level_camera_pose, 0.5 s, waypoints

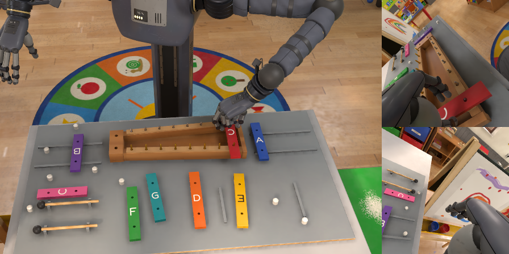R -451 807 1036, 0 100 0, -28 0 -96, 96, tips 15 -12 123, 21 106 124, 4 106 125, -13 107 122, -28 104 102. L 130 1032 1042, 1 100 -2, 100 -1 9, 34, tips 15 -22 124, 24 -71 125, 6 -72 125, -10 -41 60, -22 -41 54. Camera 1104, 1 71 71, 100 -1 0
R387702509500600500472500404096t500500500i500500500m500500500r500500500l500500500 L533758511501600498600499509034t500500500i500500500m500500500r500500500l500500500

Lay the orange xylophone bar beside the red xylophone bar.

L528747500502600499582499557035t500501500r500501505l501502505
